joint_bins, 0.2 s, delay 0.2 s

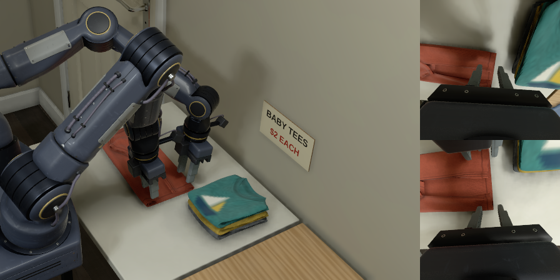R joints -11 46 8 121 -68 27 82, 394 -78 59, 14 5 -99, -3 -100 -5, 35. L joints -14 77 30 63 -48 73 -126, 506 -75 60, -14 6 -99, -2 -100 -5, 35. Torso joints 538. Base. Camera -245 -1150 1152, 49 64 -60, 82 -57 6

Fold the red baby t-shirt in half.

128 128 128 128 128 128 128 82 128 128 128 128 128 128 128 82 128 128 128 128
